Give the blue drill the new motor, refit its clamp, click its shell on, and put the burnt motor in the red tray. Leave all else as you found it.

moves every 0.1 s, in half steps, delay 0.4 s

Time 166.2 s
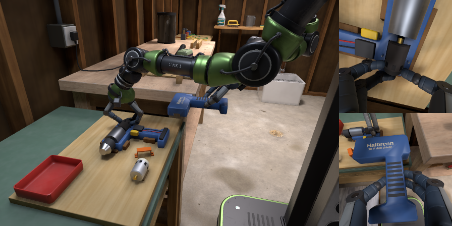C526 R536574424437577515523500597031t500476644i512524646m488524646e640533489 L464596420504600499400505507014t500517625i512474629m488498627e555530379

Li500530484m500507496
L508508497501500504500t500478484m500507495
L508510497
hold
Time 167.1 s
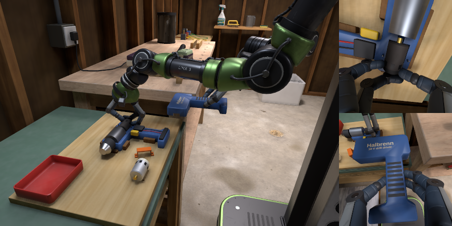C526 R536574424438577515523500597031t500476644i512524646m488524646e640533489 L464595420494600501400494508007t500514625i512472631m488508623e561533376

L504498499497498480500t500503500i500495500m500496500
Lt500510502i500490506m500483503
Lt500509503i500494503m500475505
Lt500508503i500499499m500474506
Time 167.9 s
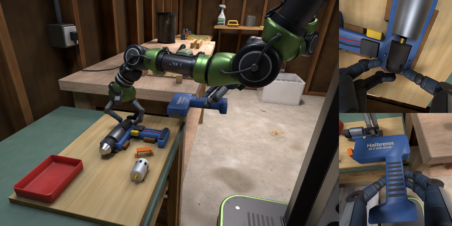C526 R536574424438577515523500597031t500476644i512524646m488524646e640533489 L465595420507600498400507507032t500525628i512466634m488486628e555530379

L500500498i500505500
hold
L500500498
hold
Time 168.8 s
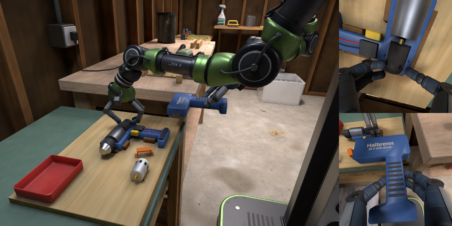C526 R536574424438577515523500597031t500476644i512524646m488524646e640533489 L465595419507600499400507507036t500527629i512473630m488474630e554530379

L502512500t500495500i500499500m500505500
L502514498t500496501m500505500
L504516497t500499501m500505500
L506518497t500502501m500505500
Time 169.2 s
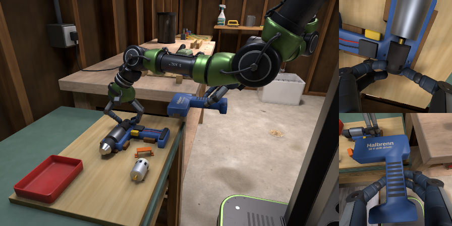C526 R536574424437577515523500597031t500476644i512524646m488524646e640533489 L465595419507600499400507507028t500522629i512476631m488479630e554530379

L508520497i500501500m500505500
L508522497m500505500
L508522497m500505500
L508524497m500505500
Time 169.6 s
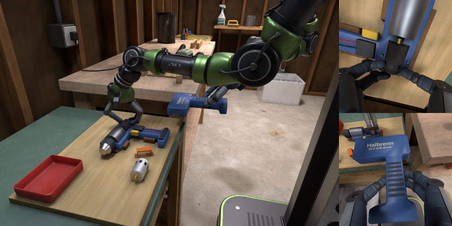C526 R536574424437577515523500597031t500476644i512524646m488524646e640533489 L464596420506600499400506507021t500517628i512473631m488485631e554530379

L508526497t500504503i500501500m500505500
hold
Lm500499501
Lt500493497i500510497m500506496
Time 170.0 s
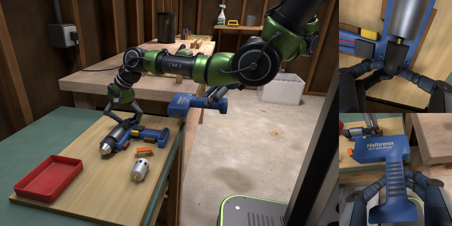C526 R536574424437576515523500597031t500476644i512524646m488524646e640533489 L464596420505600499400505507019t500517626i512473631m488490630e554530379

Lt500482489i500518492m500514490
Lt500476482i500525488m500520486
Lt500478484m500515490
Lm500510494
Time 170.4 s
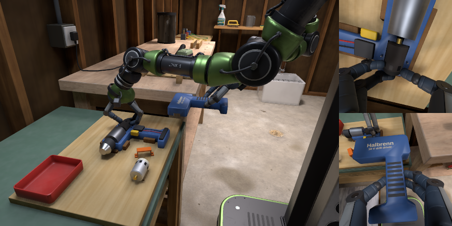C526 R536574424437576515523500597031t500476644i512524646m488524646e640533489 L464596420505600499400505507017t500517626i512473630m488493629e554530379

L508516497500500498500i500528489m500507496
L502510498t500479485
L498500498
L498488498
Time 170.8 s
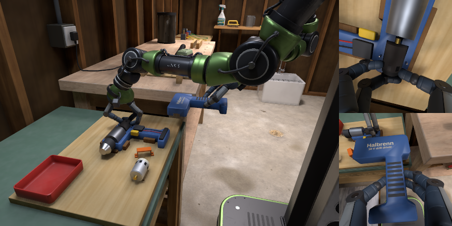C526 R536574424437577515523500597031t500476644i512524646m488524646e640533489 L463597420506600498400507507009t500513623i512470629m488505622e553530379

L500476498i500530487m500508495
L502462498i500532484
L503444495
L502424487500496502500
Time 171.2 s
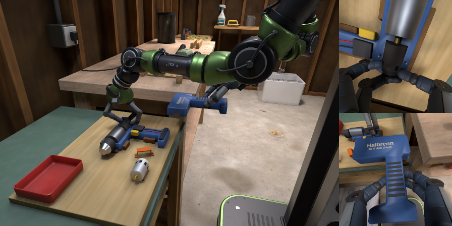C526 R536574424438577515523500597031t500476644i512524646m488524646e640533489 L463596420508600497401508507007t500511623i512469631m488506623e552529380

L500426467500486500500
L498446440498472500500
L495474414498460498500
L495490399498454500500
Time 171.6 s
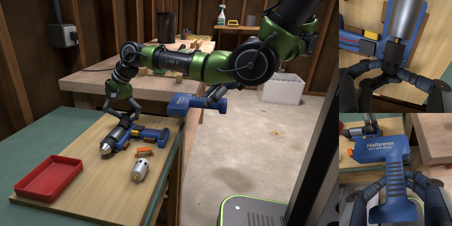C526 R535574424438577515523500597031t500476644i512524646m488524646e640533489 L463589419507600498400507506006t500511624i512469632m488507623e553530379

L496498395498452500500
L496500395496452501500t500481486i500532481
L496500395496452501500
L494498395496452499500
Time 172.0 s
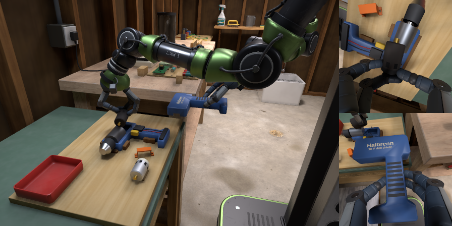C526 R536574424438577515523500597031t500476644i512524646m488524646e640533489 L462582407507600499401507488006t500511624i512469632m488507623e554531375

L496500395496450499500
L494504394496450501500
L491516390496456501500
L485536389498464500500
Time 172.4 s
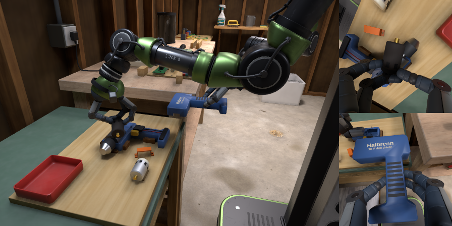C526 R536574424438577515523500597031t500476644i512524646m488524646e640533489 L461583392507600500407507464006t500511624i512469632m488507623e555532372

L482548398498476500500
L482552420498486500500
L487540448
L493522473t500481487
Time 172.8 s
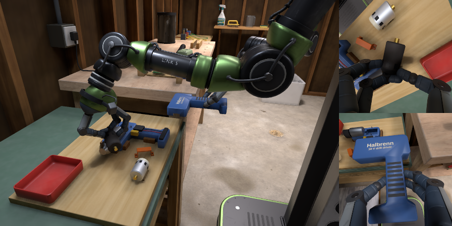C526 R535574424438577515523500597031t500476644i512524646m488524646e640533489 L459584375507600500420506441006t500511624i512469632m488507623e554532368

hold
hold
hold
hold
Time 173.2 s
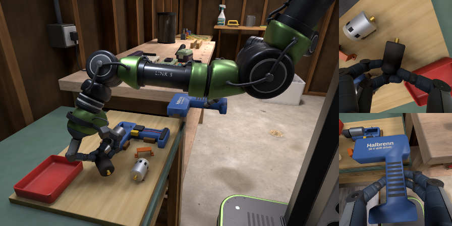C526 R535574424438577515523500597031t500476644i512524646m488524646e640533489 L456592362507600501425506434006t500511624i512469632m488507623e552531364

hold
L502498502i500533480m500508493
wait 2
L502512502493504495500
L502524502486508490500
L500530502486508490500
L500526502
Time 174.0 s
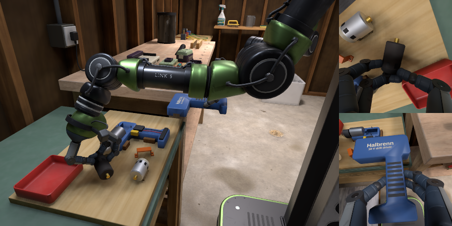C526 R535574424438577515523500597031t500476644i512524646m488524646e640533489 L456593361507600500425505434006t500511625i512469632m488507624e551531364

L500516502
hold
L504500499498500500500
hold
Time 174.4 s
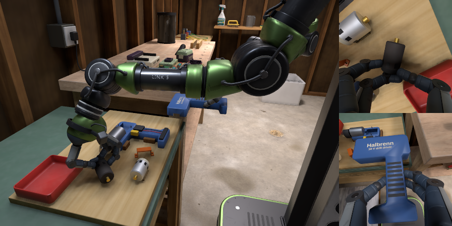C526 R535574424438577515523500597031t500476644i512524646m488524646e640533489 L456598361512599494423505436006t500511625i512469632m488507624e548530365

hold
hold
L502502500t500490494i500519492m500504497
Lt500500501i500501500m500501500
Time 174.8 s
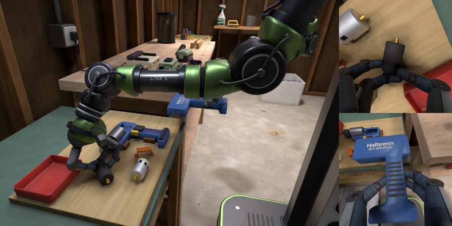C526 R536574424438577515523500597031t500476644i512524646m488524646e640533489 L456599361512599492423504437006t500511625i512469632m488507624e548529365

L502502502t500502500i500499503m500499500
Lt500503500i500497505m500497500
L503502504t500504500i500496507m500496500
Lt500509502i500492511m500487502
L503496504t500515503i500488510m500474504
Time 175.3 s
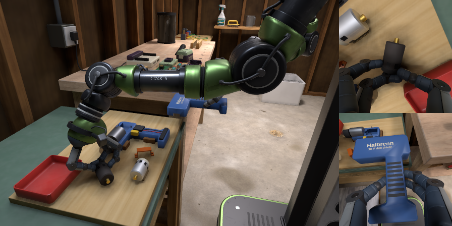C526 R536574424437577515523500597031t500476644i512524646m488524646e640533489 L456599361512599492423504437008t500512625i512469633m488506625e548529366

L502490502t500514503i500492506m500471505
L504470501t500510502i500499501m500477504
L509452503502504500500i500504496
L525448506502516500500t500502501i500506494m500493501
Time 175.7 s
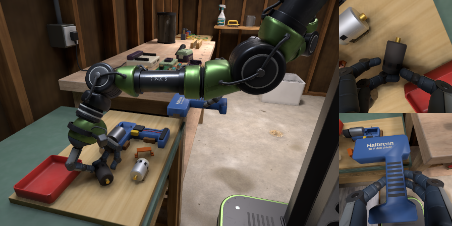C526 R535574424438577515523500597031t500476644i512524646m488524646e640533489 L456599362512599492423504437022t500518626i512461643m488498625e548529366

L544456510504528499500t500501501i500506492
L561472514504538499500i500506491
L569484514504542499500i500505491
Rt500541478i500461478m500461478 L571492514504544501500i500505493
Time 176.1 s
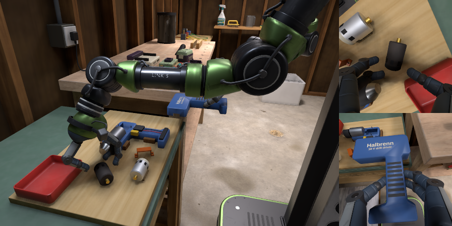C526 R535574424438577515523500597031t500476644i512524646m488524646e640533489 L457594362512599493422505437048t500530629i512459644m488472630e549530366

L571496514504544501500
L571498514504544501500
L571498514504544499500
L568498515504542499500
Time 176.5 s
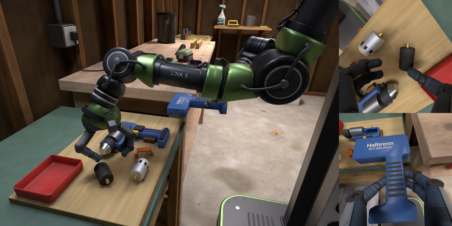C526 R536574424438577515523500597031t500476644i512524646m488524646e640533489 L466590364510599492411506455046t500531629i512467633m488470630e560534364

L563498513504538499500
L544498509504526499500
hold
hold
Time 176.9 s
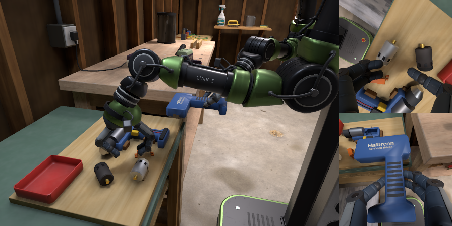C526 R536574424438577515523500597031t500475645i512523645m488523645e640533489 L478590367508599492403506479045t500531629i512469631m488470630e574538362

hold
L502500500
Rt500543476m500463479
hold
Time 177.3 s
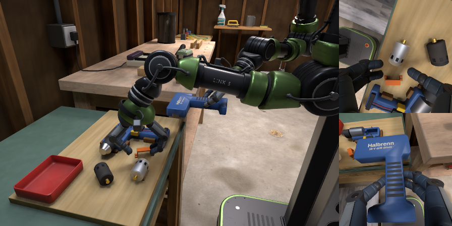C526 R536574424438577515523500597031t500475645i512523645m488522645e640533489 L484589368507599493400507493045t500531629i512469631m488470630e583539361

L502502500t500498500i500503500m500503500
L502522500500498500500t500494498i500504499m500504499
L500542500500496502500t500498500i500503500m500502500
L500552500t500493497i500505498m500505498
L500548500t500501501i500500501m500500501
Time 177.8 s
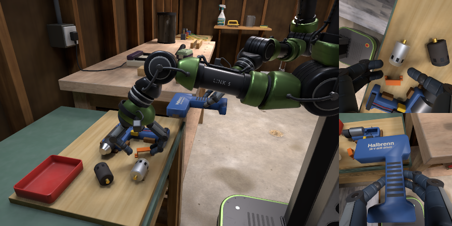C526 R536574424438577515523500597031t500475645i512523645m488523645e640533489 L484590368507599493400507493045t500531629i512469631m488470630e583539361

L502532502t500502501i500499501
Li500498501
hold
hold
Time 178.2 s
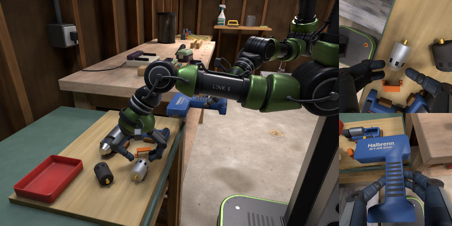C526 R535574424438577515523500597031t500475645i512523645m488523645e640533489 L484596368507600493401506491035t500526628i512474630m488474629e583539361

hold
Lt500495500i500505500m500505500
hold
Lt500495500i500505500m500505500
Lt500495500i500501500m500505500
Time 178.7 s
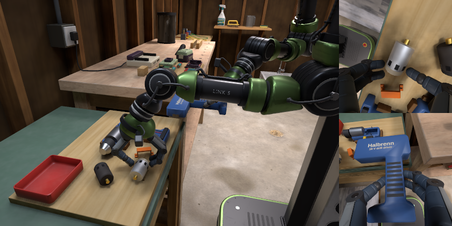C526 R536574424438577515523500597031t500475645i512523645m488523645e640533489 L484599368507600493401506491039t500529629i512472631m488473631e583539361

Lt500495500m500505500
Lt500501500m500505500
Lm500505500
Lt500502500m500505500
Lm500505500
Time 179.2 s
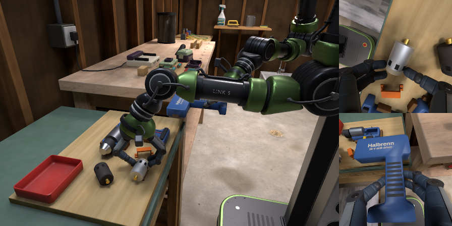C526 R536574424438577515523500597031t500475645i512523645m488523645e640533489 L484599368507600493401506491028t500523630i512476631m488479631e583539361

Lm500505500
Lm500505500
Lm500505500
Ri500463480m500463481 Lm500505500
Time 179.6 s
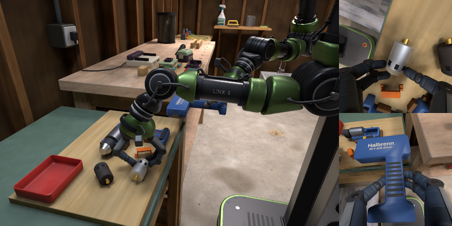C526 R536574424438577515523500597031t500475645i512523645m488523645e640533489 L484599368507600493401506491027t500524630i512475631m488485631e583539361

Lm500505500
Lt500494497i500505498m500503498
Lt500483490i500514494m500510493
Lt500480487i500516492m500511491
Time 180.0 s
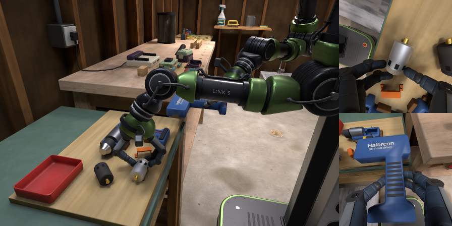C526 R536574424438577515523500597031t500475645i512523645m488523645e640533489 L484599368507600493401506491024t500524630i512475631m488491631e583539361

Lt500485491i500516493m500509494
Lt500487494i500521490m500506498
Lt500486493i500525488m500504499
Lt500485492i500525487m500504499
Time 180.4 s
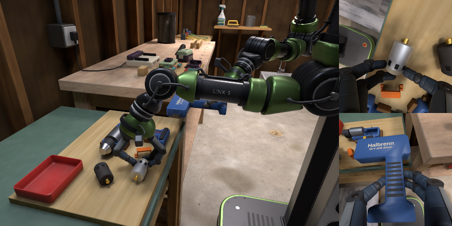C526 R536574424438577515523500597031t500475645i512523645m488523645e640533489 L484599368507600493401506491018t500520628i512476631m488496629e583539361

Lt500483490i500527485m500504498
hold
hold
hold
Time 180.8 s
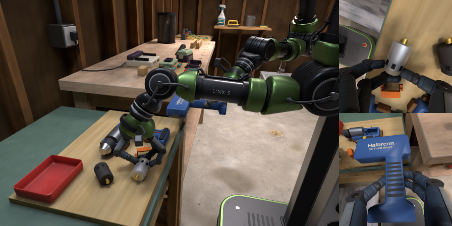C526 R536574424438577515523500597031t500475645i512523645m488523645e640533489 L484599368507600493401506491010t500516626i512473632m488504624e583539361

hold
L502500498
Lt500484491i500528484m500502499
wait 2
L502480500t500480488i500531481m500505498
L503460504t500478485i500533479m500507496
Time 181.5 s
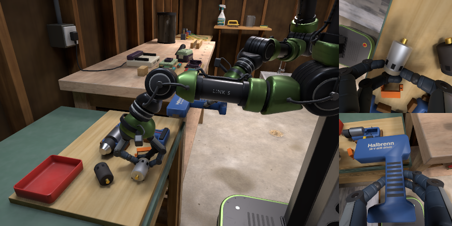C526 R536574424438577515523500597031t500475645i512523645m488523645e640533489 L484599368507600493401506491009t500516626i512473632m488506623e583539361

L494442525i500533478
L487434553t500477484i500535476m500507495
L475438588
L469448611
L465458626
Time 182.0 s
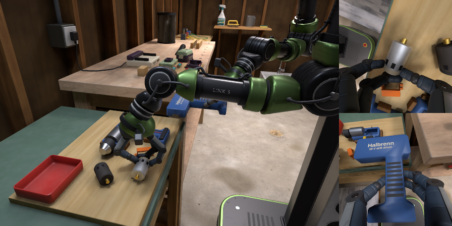C526 R535574424438577515523500597031t500475645i512523645m488523645e640533489 L484597368507600493401506491009t500515626i512473632m488507624e584539361

L466464630
L462470631
L458476629502502500500
L448492623506504499500t500478485i500535475m500505496
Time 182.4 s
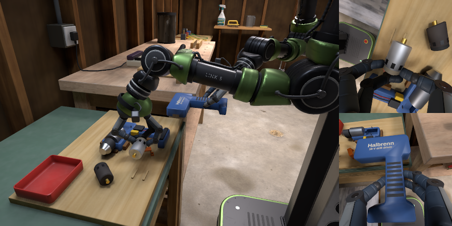C526 R536574424438577515523500597031t500475645i512523645m488523645e640533489 L481588380506600493401506491008t500515626i512473632m488508624e578538363

L443506614510506498500
Rt500544475 L447514593512506498500
L458514570510506498500
L475510541
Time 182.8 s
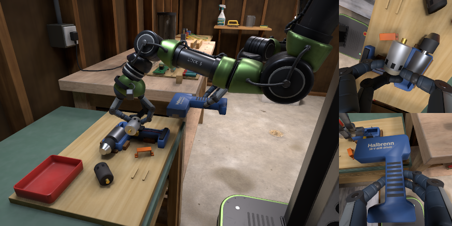C526 R536574424438577515523500597031t500475645i512523645m488523645e640533489 L474583401507600493401506491008t500515626i512473632m488508624e566536371

hold
hold
hold
Lt500478486i500535474m500505497
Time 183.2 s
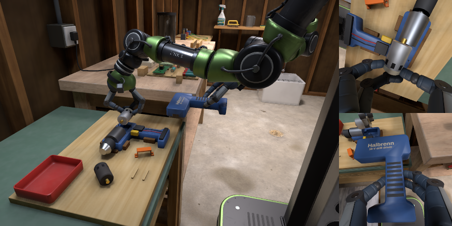C526 R535574424438577515523500597031t500475645i512523645m488523645e640533489 L465585418508600498400508495008t500515626i512473632m488508624e555530379

hold
L500506500502500500500
L502520500504498499500
L502530498
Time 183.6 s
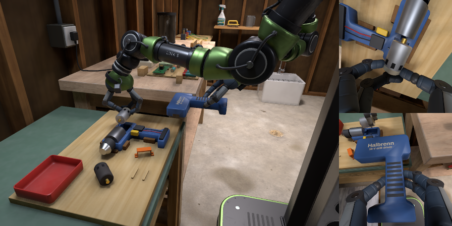C526 R536574424437577515523500597031t500475645i512523645m488523645e640533489 L464585420508600499400508496008t500515626i512473632m488508624e553529380

L502530498i500535473
L501526496
L501520496498500500500
L501516496494500501500
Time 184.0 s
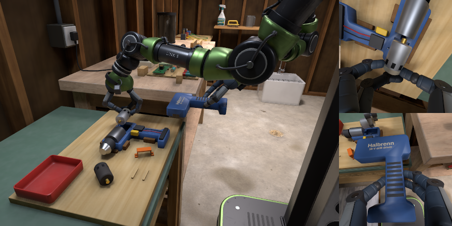C526 R536574424438577515523500597031t500475645i512523645m488523645e640533489 L464587420509600500400509496008t500515627i512473632m488508624e553529380

L502516500490500504500
L502516502489500504500
L502518502487500504500t500478487i500535472
L502514502489500504500
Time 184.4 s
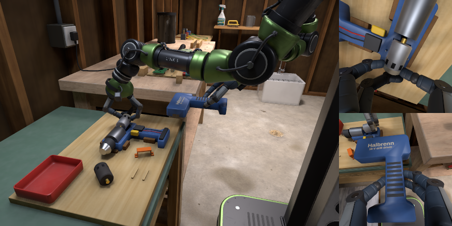C526 R536574424438577515523500597031t500475645i512523645m488523645e640533489 L464592420509600500401509495008t500515627i512473632m488508624e553529380

hold
L502502500496500501500
L502502500
hold
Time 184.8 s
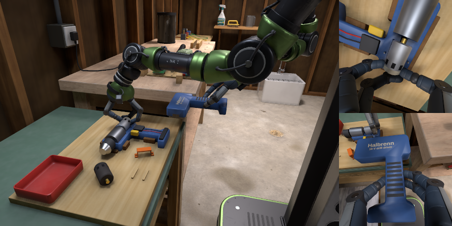C526 R536574424438577515523500597031t500475645i512523645m488523645e640533489 L464595420507600495400507495008t500515627i512473632m488508624e552529381

Li500535471m500505497
L502504500t500483491i500529484m500504498
Lt500494497i500512495m500501499
L502506500t500501500i500499500m500499500
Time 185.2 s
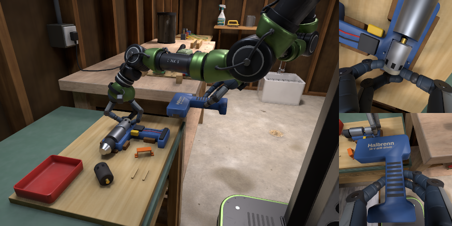C526 R536574424437577515523500597031t500475645i512523645m488523645e640533489 L464596420506599492400506494008t500515627i512473632m488508625e552528382

Lt500502500i500498500m500498500
Lt500504500i500497500m500497500
L504504501t500505501i500496500m500495500
L505502503t500515502i500488508m500477504
L505500503t500521504i500485512m500473505
